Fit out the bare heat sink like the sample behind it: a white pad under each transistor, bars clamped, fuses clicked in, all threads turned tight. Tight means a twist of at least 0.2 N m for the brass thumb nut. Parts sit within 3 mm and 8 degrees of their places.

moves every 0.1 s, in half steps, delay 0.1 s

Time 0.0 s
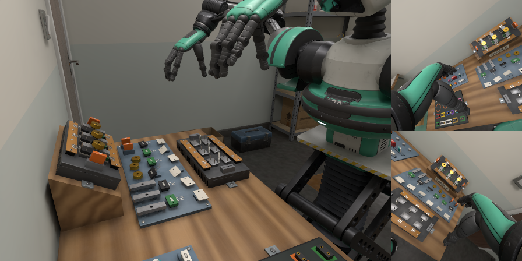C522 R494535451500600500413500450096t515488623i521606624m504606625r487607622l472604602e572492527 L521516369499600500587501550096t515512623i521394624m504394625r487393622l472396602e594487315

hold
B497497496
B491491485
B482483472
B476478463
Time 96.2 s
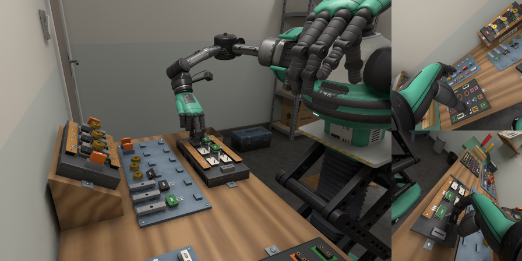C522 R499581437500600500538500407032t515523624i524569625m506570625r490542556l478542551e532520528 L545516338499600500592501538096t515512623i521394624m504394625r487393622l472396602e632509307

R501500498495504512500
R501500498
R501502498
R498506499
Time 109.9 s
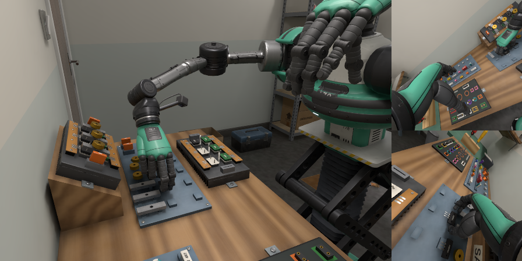C522 R480589384500600500538500408045t515517625i524577625m506576626r490540566l478539560e515526472 L545516337499600500592501538096t515512623i521394624m504394625r487393622l472396602e632509308

R500506500t500503500i500497500m500496500
R500502500t500505500i500495500m500494500
Rt500505500
Rt500505500i500495500m500495500
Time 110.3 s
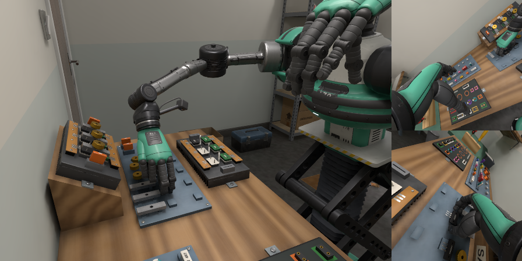C522 R480591384500600500538500408040t515519625i524574625m506573626r490540566l478539560e515527472 L545516337499600500592501538096t515512623i521394624m504394625r487393622l472396602e632509308

Rt500505500i500495500
Rt500501499i500499500m500498499
Rt500506499i500499500m500497499r500500499l501500499
Rt501511498i499497499m500495498r500500497l501500497
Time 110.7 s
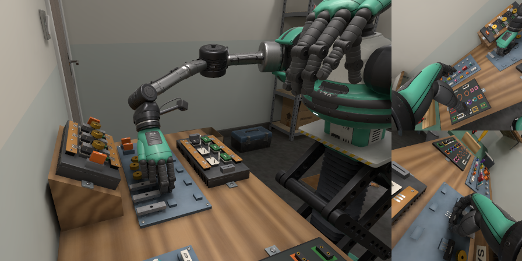C522 R480591384500600500538500408034t515521625i524570626m506570626r490540566l478539560e515527472 L545516337499600500592501538096t515512623i521394624m504394625r487393622l472396602e632509308

Rt501512498i499496499
Rt501512498i499494499m500493498r500500497l501500497
Rr500500497l501500497
Rr500500497
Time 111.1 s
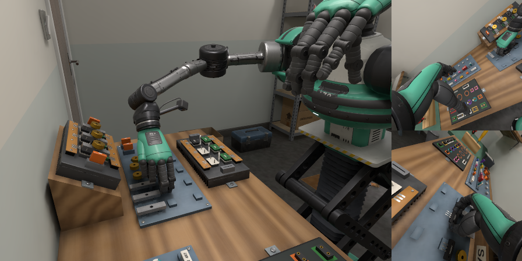C522 R480591384500600500538500408032t515523624i523570625m506570625r490540563l479539557e515527472 L545516337499600500592501538096t515512623i521394624m504394625r487393622l472396602e632509308

Rt500512497r500500497l500500498
R500496500r500500497l500500498
R500480500
R500458503500504500500e498472512
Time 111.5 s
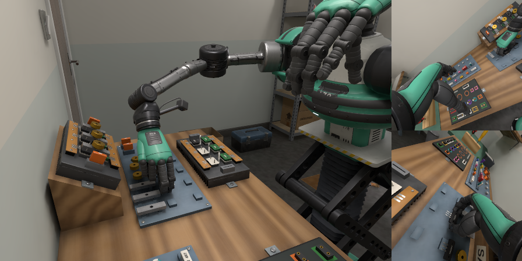C522 R480591384500600500538500408032t515523624i523570625m506569625r491540559l479539554e515527472 L545516337499600500592501538096t515512623i521394624m504394625r487393622l472396602e632509308

R507434511500524500500r499501498l500501499e496448541
R514426520500546500500e500430571
R520446530500564500500e508426583
R524478533501576498500r500501499l500501499e517420570
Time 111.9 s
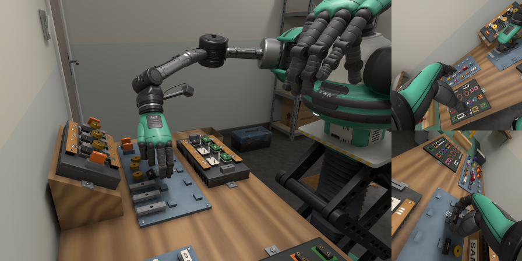C522 R480579386499600500522500402032t515523624i523570625m506569625r490541557l479540552e515518480 L545516337499600500592501538096t515512623i521394624m504394625r487393622l472396602e632509307

R525494532501578498500e526408543
R524500528498570499500
R520500522498562499500r500502499l500501499
R519500524501560498500
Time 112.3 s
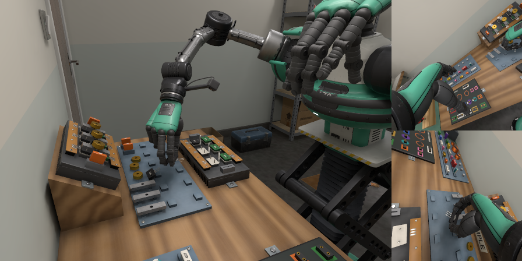C522 R485576393498600501470500405032t515523624i523570625m506569625r490541557l478541551e520500491 L545516338499600500592501538096t515512623i521394624m504394625r487393622l472396602e632509308

R519500527501562498500e536428473
R521500528501564498500e518470494
R519500527501566498500e499504510
R516498527502572501500e487524512
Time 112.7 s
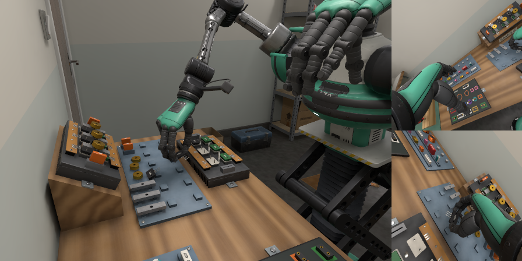C522 R489576398498600501432500426032t515523624i523570625m506569625r490543556l478542550e527486488 L545516337499600500592501538096t515512623i521394624m504394625r487393622l472396602e632509307

R521498534502588501500e477542509
R529498540502602501500e478538486
R534498544500610500500e488516458
R534500544500612500500e497500442
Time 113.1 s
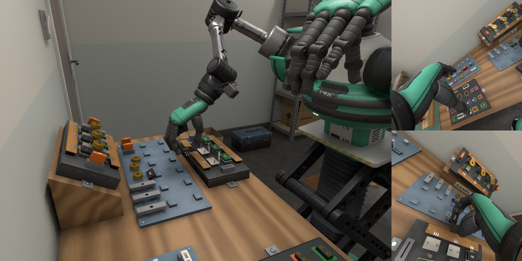C522 R493576405498600501402498479032t515523624i523570625m506569625r490543556l478542550e523492489 L545516338499600500592501538096t515512623i521394624m504394625r487393622l472396602e632509307

R534500544503612500500e498502438
R534502544504610498500e497508445
R533500541501602498500e498510456
R530504536501592498500e501504462
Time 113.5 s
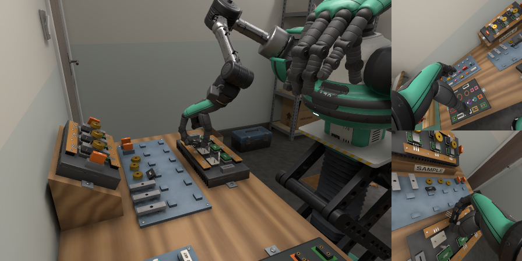C522 R500575414497600501416497555032t515523624i523570625m506569625r490543556l478542550e523492478 L545516337499600500592501538096t515512623i521394624m504394625r487393622l472396602e632509308

R524514528501572498500e499506473
R516520519501550498500
R509526511503526497500
R503522503
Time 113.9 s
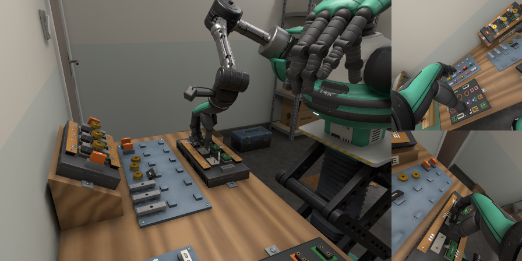C522 R505578420497600502455497589032t515523624i523570625m506569625r490543556l478542550e522494473 L545516338499600500592501538096t515512623i521394624m504394625r487393622l472396602e632509308

hold
R503502500498500499500
hold
hold
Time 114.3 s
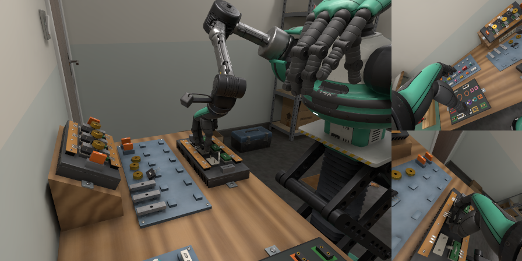C522 R505581421498600502459497591032t515523624i523570625m506569625r490543556l478542550e521496472 L545516337499600500592501538096t515512623i521394624m504394625r487393622l472396602e632509307

hold
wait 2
R499502502
R499506504
R500506503
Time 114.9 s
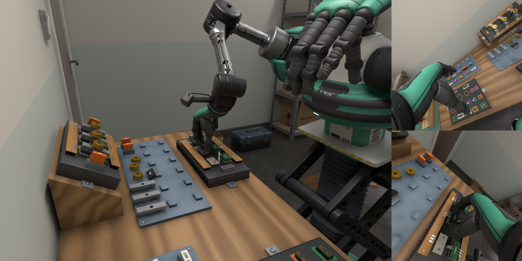C522 R505581421499600502459498591032t515523624i523570625m506569625r490543556l478542550e521496472 L545516337499600500592501538096t515512623i521394624m504394625r487393622l472396602e632509308

R500506503
R500506500
R500508500
R500508500
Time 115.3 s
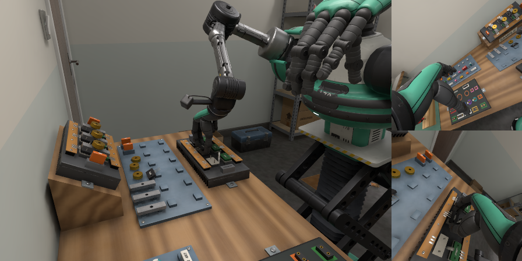C522 R505582421499600502459498591032t515523624i523570625m506569625r490543556l478542550e521497472 L545516338499600500592501538096t515512623i521394624m504394625r487393622l472396602e632509307

R500510500
hold
R500504500t500509499i500496499m499495499
Rt500503500i500499500m500498500
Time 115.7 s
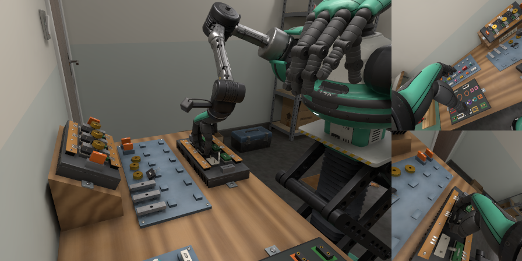C522 R505584421499600502459498591032t515523624i523570625m506569625r490543556l478542550e521498472 L545516338499600500592501538096t515512623i521394624m504394625r487393622l472396602e632509308

Rt500499500i500501500m500501500
Rt500499500
Rt500498500i500502500m500502500
Rt500498500i500503500m500503500
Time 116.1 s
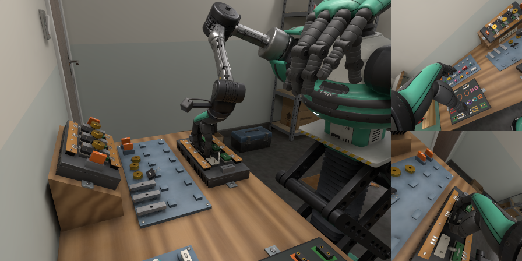C522 R505584421499600502459498591035t515521625i523571626m506571626r490543556l478542550e521498472 L545516338499600500592501538096t515512623i521394624m504394625r487393622l472396602e632509308

Rt500495500i500506500m500506500r500499501l500499501
Ri500504500r500499502l501497503
Rt500498500r500498506l500499504
Rr500499504l501499503
